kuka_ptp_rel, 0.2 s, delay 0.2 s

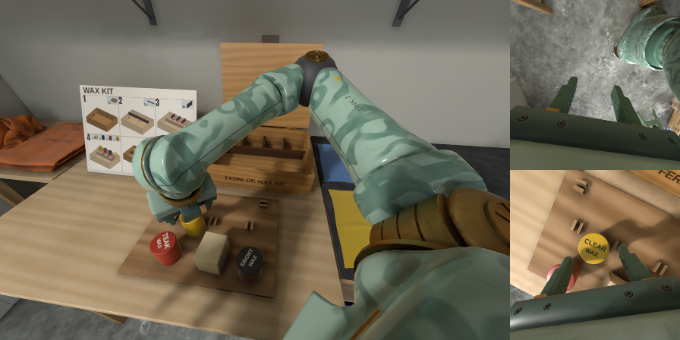R joints 123 36 -106 128 108 -100 139, 478 -142 95, 35 -10 -93, -26 -97 0, 72. L joints 156 58 -111 128 162 -114 34, 378 240 238, -1 0 -100, -94 -34 1, 54. Torso joints 198. Base. Head -46 40. Camera 190 -61 440, 53 -55 -64, -72 -70 0

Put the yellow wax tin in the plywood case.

R: PTP_REL {A1 -2.25, A2 -0.10, A3 -0.71, A4 -1.05, A5 -2.97, A6 0.93, A7 -0.66}
R: GRIP(70.8)
